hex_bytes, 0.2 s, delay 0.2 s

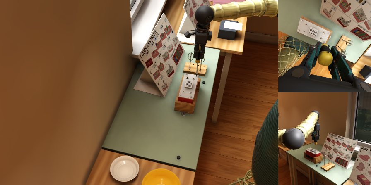R 267 1115 1276, -1 100 0, 15 0 99, 31. Base. Camera 1393, -3 74 67, 100 4 0

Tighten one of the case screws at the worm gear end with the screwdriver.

7F58128017EB803CE3CEB800800800
